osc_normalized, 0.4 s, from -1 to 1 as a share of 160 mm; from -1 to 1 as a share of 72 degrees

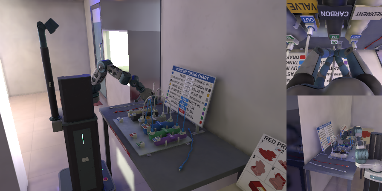R -231 -584 132, 1 -63 -78, 72 -53 44, 8, tips 0 -12 157, 11 0 157, 0 15 158, -15 0 158. Base. Camera -1654 121 728, 87 -37 -32, -40 -92 -2

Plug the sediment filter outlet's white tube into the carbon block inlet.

[-0.001, -0.013, -0.059, 0.031, -0.005, 0.000, 1.00, 0.000, 0.000, 0.000, 0.000, 0.000, 0.000, 0.000, 0.000, 0.000, 0.000, 0.000, 0.000, 0.000, 0.000, 0.000]
